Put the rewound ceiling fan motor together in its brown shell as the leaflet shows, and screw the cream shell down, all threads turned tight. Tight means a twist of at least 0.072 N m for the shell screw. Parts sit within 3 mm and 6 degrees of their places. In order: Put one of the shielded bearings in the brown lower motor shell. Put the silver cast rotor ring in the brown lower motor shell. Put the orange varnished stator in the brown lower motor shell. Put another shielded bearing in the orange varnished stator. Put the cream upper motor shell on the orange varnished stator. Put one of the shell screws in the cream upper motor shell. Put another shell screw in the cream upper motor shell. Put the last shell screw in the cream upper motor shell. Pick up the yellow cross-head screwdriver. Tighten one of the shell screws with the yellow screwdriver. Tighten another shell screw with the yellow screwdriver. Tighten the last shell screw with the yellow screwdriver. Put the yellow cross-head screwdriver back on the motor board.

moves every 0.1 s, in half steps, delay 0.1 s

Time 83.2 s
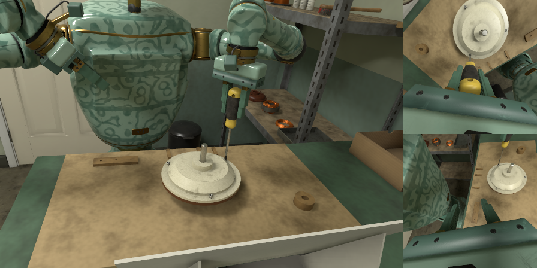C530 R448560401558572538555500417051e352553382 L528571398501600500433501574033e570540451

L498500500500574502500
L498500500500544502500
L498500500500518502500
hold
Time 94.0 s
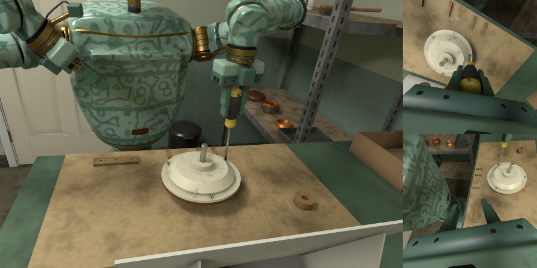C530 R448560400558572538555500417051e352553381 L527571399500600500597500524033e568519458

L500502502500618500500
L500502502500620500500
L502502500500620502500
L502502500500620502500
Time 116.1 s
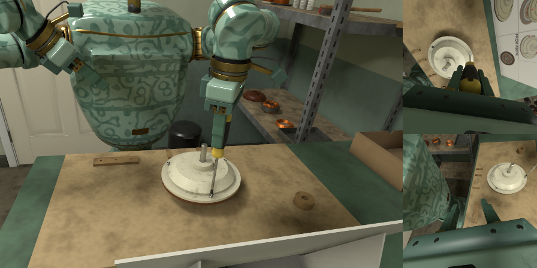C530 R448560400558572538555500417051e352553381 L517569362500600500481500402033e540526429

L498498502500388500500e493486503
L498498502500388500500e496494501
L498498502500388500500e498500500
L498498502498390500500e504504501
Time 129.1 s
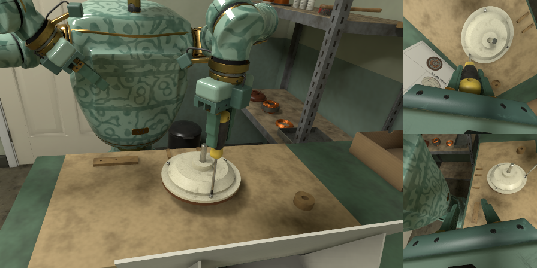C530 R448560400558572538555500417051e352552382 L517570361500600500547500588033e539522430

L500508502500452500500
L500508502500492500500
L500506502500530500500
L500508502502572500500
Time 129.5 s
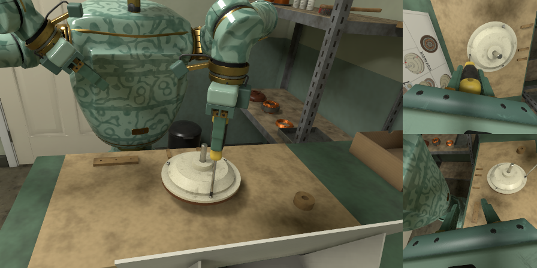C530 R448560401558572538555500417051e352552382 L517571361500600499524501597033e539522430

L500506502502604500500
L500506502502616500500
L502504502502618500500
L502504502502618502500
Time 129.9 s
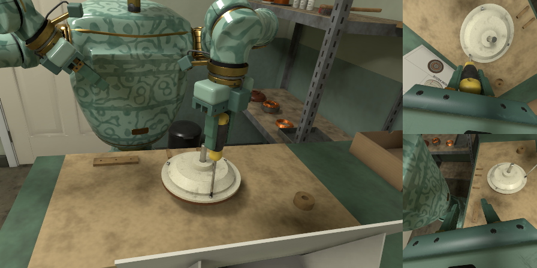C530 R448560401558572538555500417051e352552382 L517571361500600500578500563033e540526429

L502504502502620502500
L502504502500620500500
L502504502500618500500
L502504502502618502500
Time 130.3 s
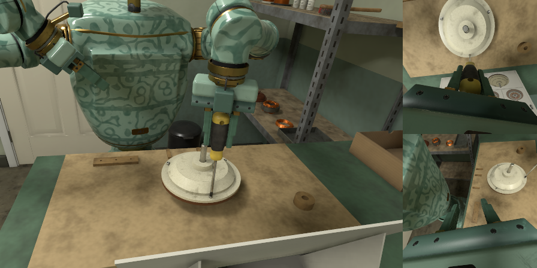C530 R448560401558572538555500417051e352552382 L517571362500600500595499468033e542535427

L502504500502618502500
L500504502502618500500
L500504502500620500500
L500504500502620502500e495520495
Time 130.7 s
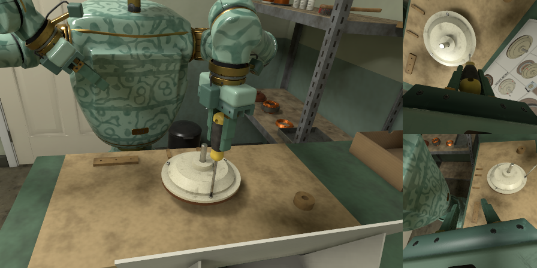C530 R448560400558572538555500417051e352552382 L517571362501600500534499406033e541541426

L502504500502618502500e498510498
L500504500502618500500e500506502
L500504500502618500500e498502500
L500504500502620500500e498502500
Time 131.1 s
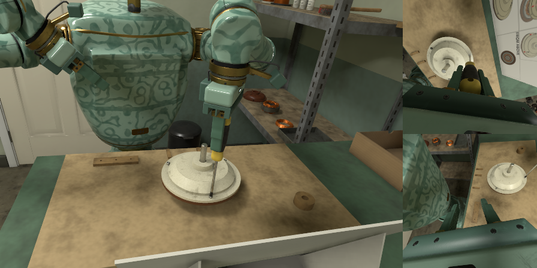C530 R448560401558572538555500417051e352553382 L517571361500600499457500409033e540542426

L500504502502620500500e500502500
L500504502502620500500e500502500
L500504500502616500500e498504500
L500504500502610500500e498504500
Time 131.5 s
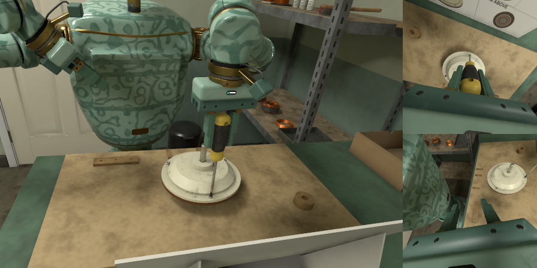C530 R448560401558572538555500417051e352553382 L517571361500600499403500477033e540542425

L500504502502596500500e500500500
L500504502502556500500
L500504502502520500500
hold
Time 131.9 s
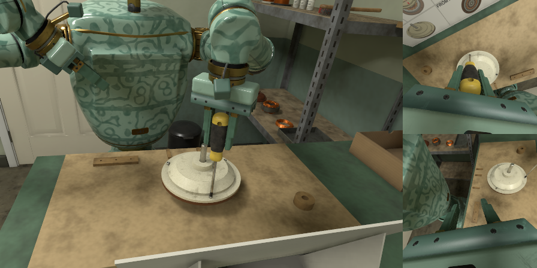C530 R448560401558572538555500417051e352553382 L517571361500600499409500541033e540542425

hold
L502496502502504500500
L502488500502500500500
L500488502500456500500
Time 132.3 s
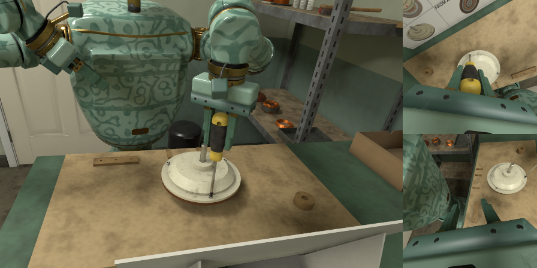C530 R448560400558572538555500417051e352553382 L517571361500600500410500543033e540542425

L499494504500408500500
L502498502500388500500
L502498500500386500500
L500498502498386500500
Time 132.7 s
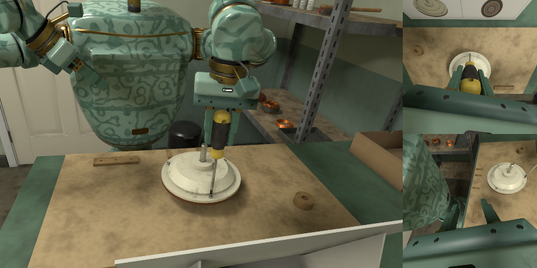C530 R448560400558572538555500417051e352552382 L517570361500600500403500477033e540535427

L500498502498386498500
L500498502500386500500
L500498502500384500500e495464507
L501498504500384500500
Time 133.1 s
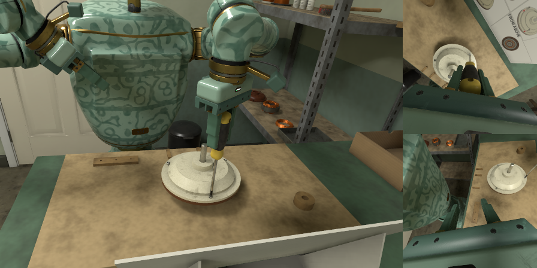C530 R448560401558572538555500417051e352552382 L517570361500600500447500415033e541530428

L499496504500384500500
L500498502500386500500
L500498502500384498500e493486503
L500498502500384498500e496496499
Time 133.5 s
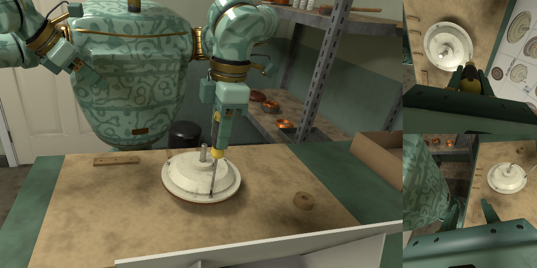C530 R448560401558572538555500417051e352553382 L517570362500600500532500405033e539524430

L498498502500386500500e498498500
L498500502500386500500e498502498
L498498502500386500500e500500500
L498498502498386498500e502502502
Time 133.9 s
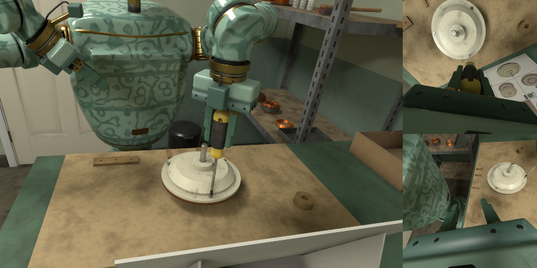C530 R448560400558572538555500417051e352553382 L517570362500600500597500476033e539523430

L500498502498384498500e500498500
L500498500500384500500e498498502
L500498500500386500500e498502500
L500498500498384500500e501502496
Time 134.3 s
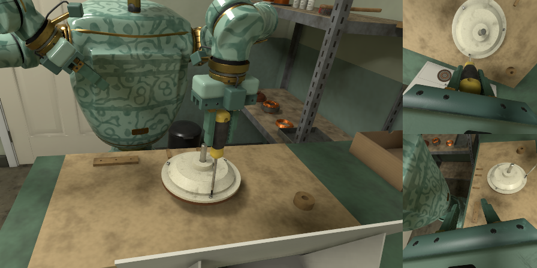C530 R448560400558572538555500417051e352553382 L517570362500600500580500560033e539523430

L500500500498390500500
L500504500500418500500
L500506500500452500500
L500506502498492500500
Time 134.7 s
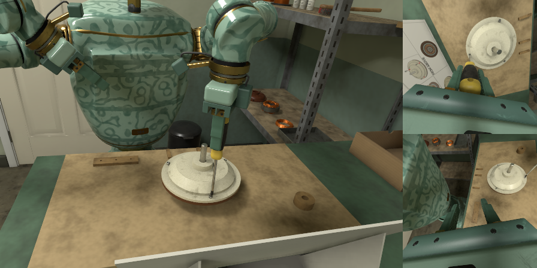C530 R448560400558572538555500417051e352553382 L517570361500600500526500597033e538522430

L499506504500528500500
L500506502502570500500
L500504502502602500500
L500504502500612500500
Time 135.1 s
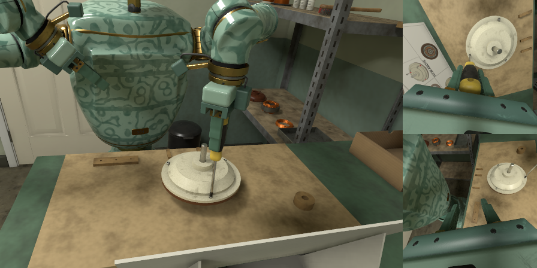C530 R448560401558572538555500417051e352553382 L517571361500600500544500590033e539523430

L500504502500616500500
L502504502502618500500
L502504500502618502500
L502504502502616502500
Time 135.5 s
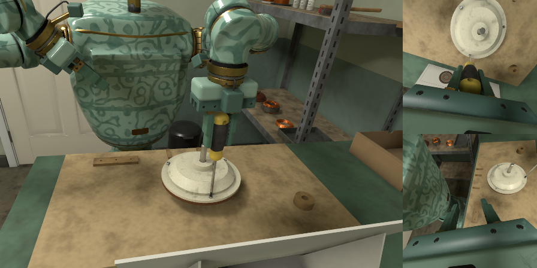C530 R448560401558572538555500417051e352553382 L517571362500600500597500524033e541529428

L500504502500616500500
L500504502500618500500
L502504500502618502500
L502504500502616502500
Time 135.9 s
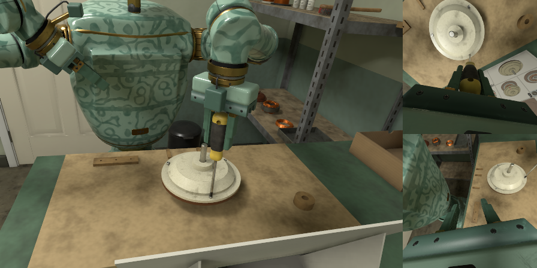C530 R448560400558572538555500417051e352553382 L517571362500600500573499432033e541537427

L500502502500616500500
L500502502500616500500
L500502500502616500500e496510499
L500502500502618500500e498498500
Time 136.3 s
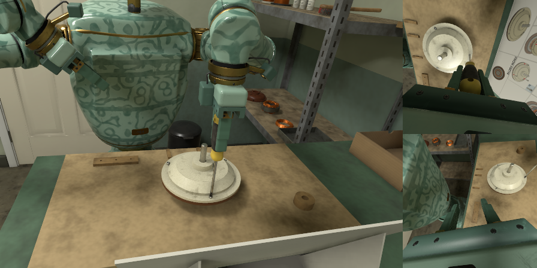C530 R448560400558572538555500417051e352553382 L517571362500600499506499400033e540542426

L500502500502616502500e500504502
L500502500502616500500e498504500
L500502502502616500500e498498498
L500502502502614500500e500504502
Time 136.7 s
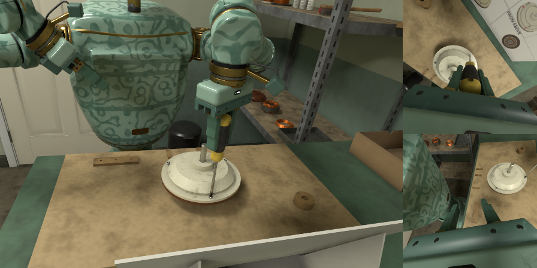C530 R448560400558572538555500417051e352553382 L517571361500600500425500433033e540542425

L500502500502614500500e496502497
L500502500502598500500e498500500
L500502502502580500500
L500502502500560500500e500506500
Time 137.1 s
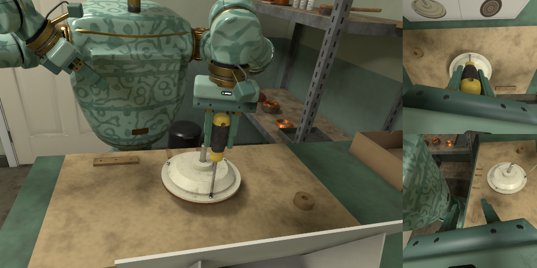C530 R448560401558572538555500417051e352553382 L517571361500600500401500516033e540542425

L500502502500542500500
L500502502500522500500
L500502500502508500500
hold
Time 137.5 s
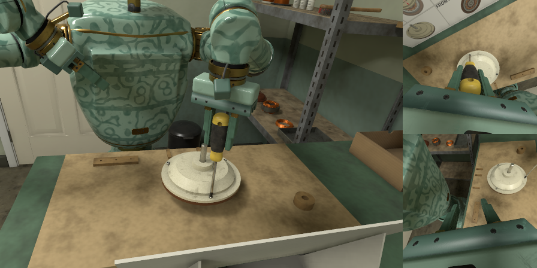C530 R448560401558572538555500417051e352552382 L517571361500600499409500540033e540543425

hold
L500492502500484500500
L500482502500468500500
L500474502500460500500
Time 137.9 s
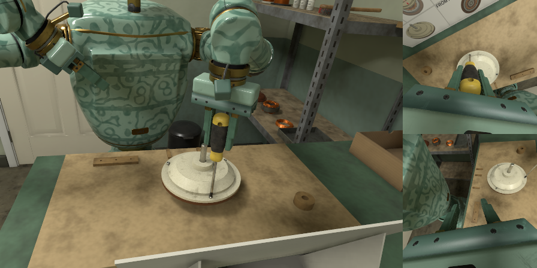C530 R448560400558572538555500417051e352552382 L517570361500600500406500533033e539541425

L499474504500454500500
L494472509500432498500
L487468514500408498500
L480474523500398500500
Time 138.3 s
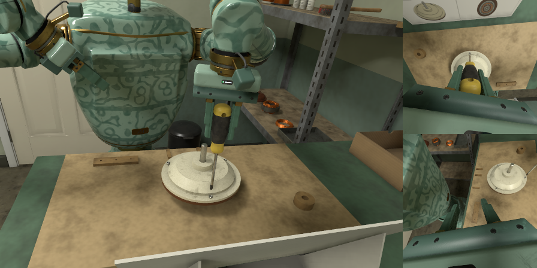C530 R448560400558572538555500417051e352552382 L517566362500600500400500497033e539535426

L472486530500396500500
L467494535500396500500
L467496537500394500500
L465498536500394500500e504448525
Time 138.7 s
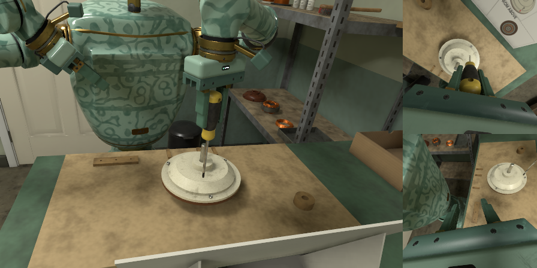C530 R448560400558572538555500417051e352552382 L511562368500600500432500427033e542525431

L465498536500396500500e498448524
L465496536500396500500e493448525
L465496534500396500500e487446526
L465498536500394500500
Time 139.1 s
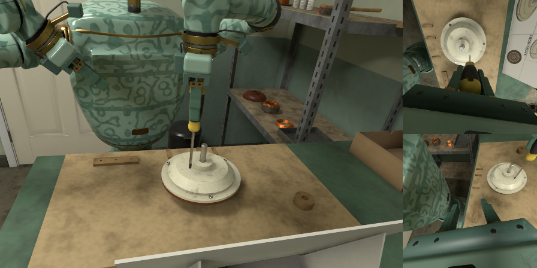C530 R448560400558572538555500417051e352552382 L503562376500600500516500401033e541511438

L465498536500394500500e486462520
L465498534500396500500e492478513
L466502533500396500500e492482511
L468510529500394500500e488482508
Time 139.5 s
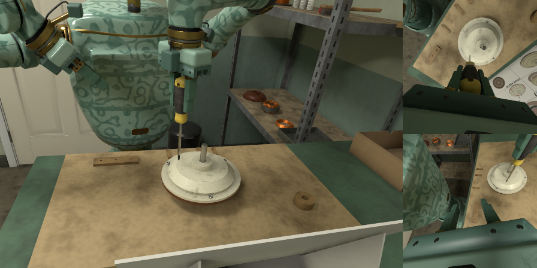C530 R448560400558572538555500417051e352553382 L496562383500600500577500436033e539505441

L475518526500400500500e495490505
L485518516500424500500e504504499
L493516507500448502500e505508497
L497508504500474502500
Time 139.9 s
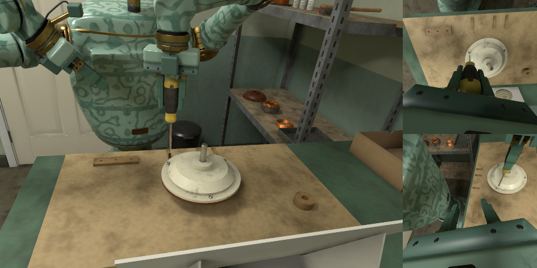C530 R448560401558572538555500417051e352553382 L490566388500600500600500507033e538504441

L500502502500492500500
L500498502
hold
hold
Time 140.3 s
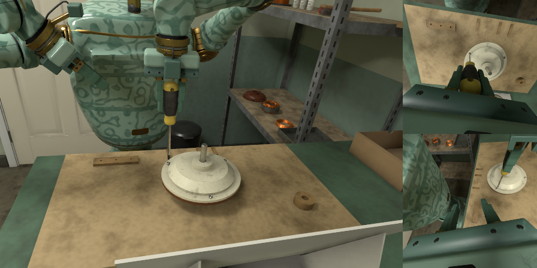C530 R448560401558572538555500417051e352553382 L490567389500600500599500514033e538504441

L500504502
L499510504
L499512506
L499512506500502500500
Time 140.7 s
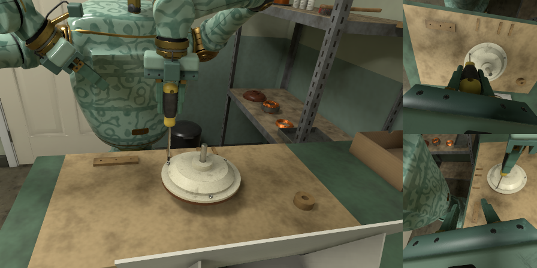C530 R448560400558572538555500417051e352553382 L490569389500600500599500514033e539504441

L499510504500516500500
L500506502500536500500
L500504500500570500500
L500502500500602500500
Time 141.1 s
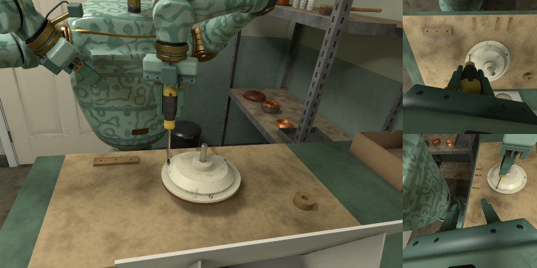C530 R448560401558572538555500417051e352553382 L490571389501600500599499484033e541508439

L500502500500614502500
L502502500500616502500
L500502500500618502500
L500502500500616502500
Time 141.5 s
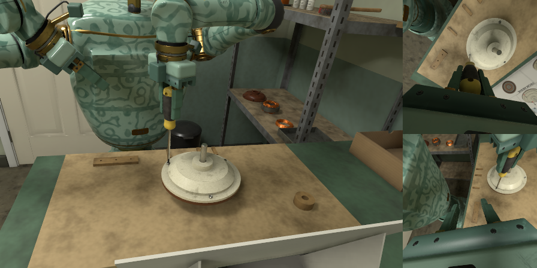C530 R448560401558572538555500417051e352553382 L490571389501600500550500413033e546519435

L500502500500616502500
L500502500500618502500
L498502500500618502500
L498500500500618502500
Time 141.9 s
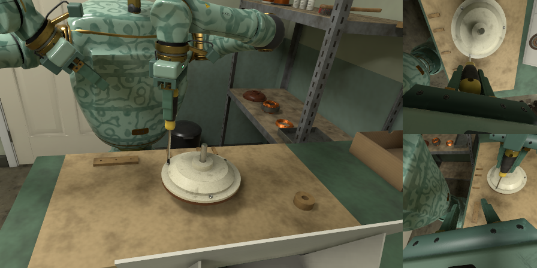C530 R448560400558572538555500417051e352553382 L491571389501600500464500407033e547530432

L498500500500618502500
L498500500500618502500
L498500500500616502500e495530491
L498500500500616502500e498512498
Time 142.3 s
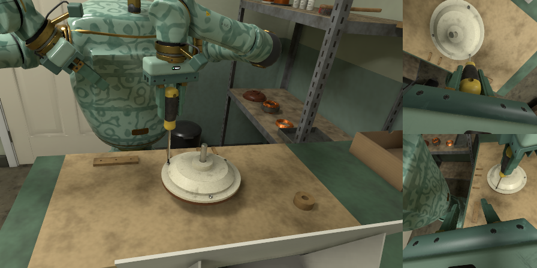C530 R448560400558572538555500417051e352553382 L491571389501600500404501471033e546538429

L498500502500616502500e500504500
L498500502500616502500e500500500
L498500500500616500500e500500500
L498500500502618500500e500500500
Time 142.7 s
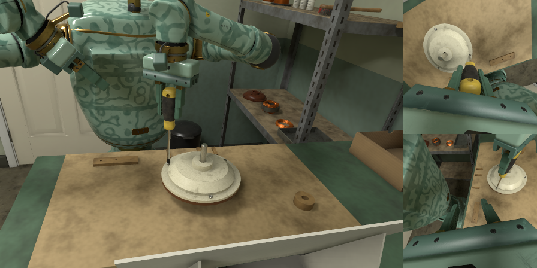C530 R448560401558572538555500417051e352552382 L490571389501600500418501557033e546538429

L498500502500616502500e502502500
L498500502500614502500
L498500502500602502500
L498500502500586502500
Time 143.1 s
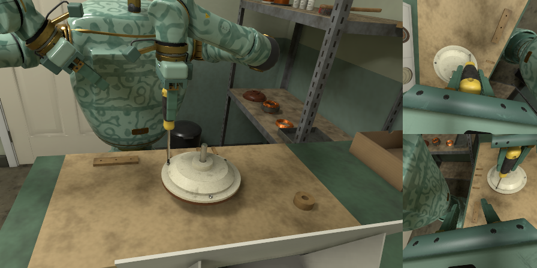C530 R448560400558572538555500417051e352552382 L490571389501600500488500599033e545542428

L500500502500550502500
L500500500500518502500
hold
hold
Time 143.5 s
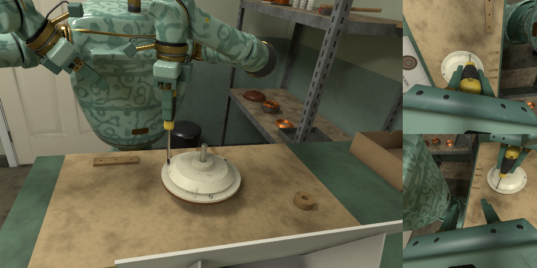C530 R448560401558572538555500417051e352552382 L490571389500600500511500599033e544544428

L500492502498502500500
L500486502498498500500
L500488502500456502500
L502494502500412500500
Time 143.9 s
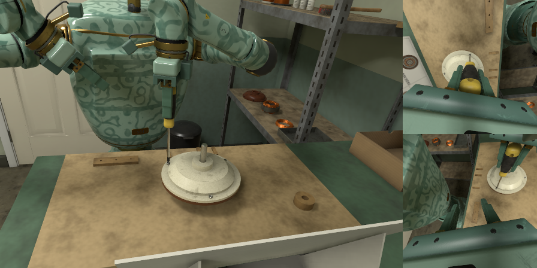C530 R448560400558572538555500417051e352552382 L490569389500600500506500600033e544543428

L502496502500392500500
L500498502498388500500
L500498500498390500500
L500498502500390500500
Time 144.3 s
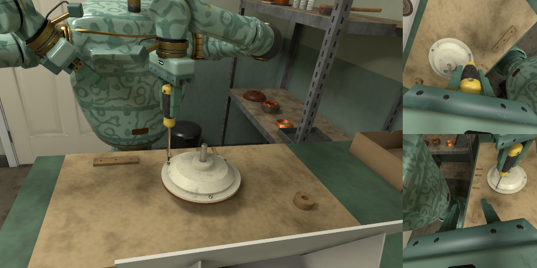C530 R448560400558572538555500417051e352552382 L490569389500600500431500573033e546533430

L502498502500388500500
L502498502498388500500
L500498502498388500500
L500498502500390500500
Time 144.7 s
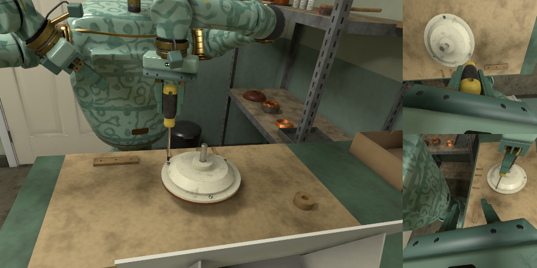C530 R448560400558572538555500417051e352552382 L490569389500600500400500495033e546522434

L500498500500390500500
L500498502500390500500
L500496502500390500500
L500496502500388500500e474448522
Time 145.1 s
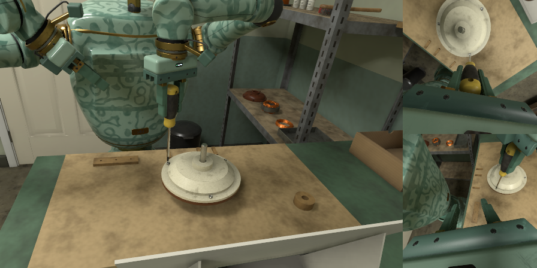C530 R448560400558572538555500417051e352552382 L490569389500600500438500421033e544512438

L500498502500388500500
L500498502500388498500e479468515
L500498502500390498500e493490505
L500498500498390500500e498496502
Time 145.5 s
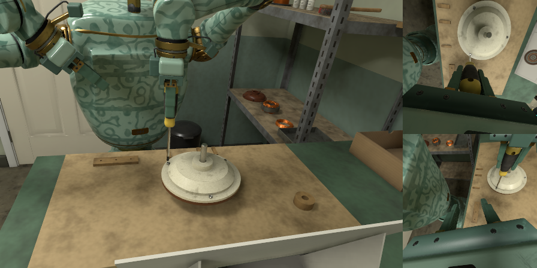C530 R448560401558572538555500417051e352553382 L490569389500600500530500405033e538503442

L500500500500390500500e500500500
L500498502500390500500e502504498
L500498502500388500500e500500500
L500498500500388500500e500500500
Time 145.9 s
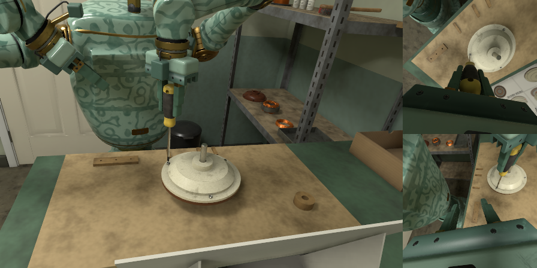C530 R448560400558572538555500417051e352553382 L490569389500600500592500460033e538503442

L498498502500388500500e500502498
L500500502500390500500e500500500
L500500500498388500500e500500500
L500498500498388500500e502502498
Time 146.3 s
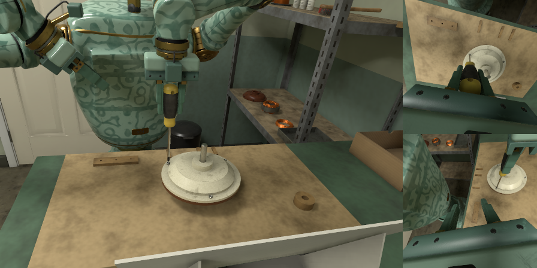C530 R448560400558572538555500417051e352553382 L490569389500600500594500533033e538503442

L500498502500388500500e498498500
L500498502500388500500e489488504
L500498500500388500500
L500498500498394500500
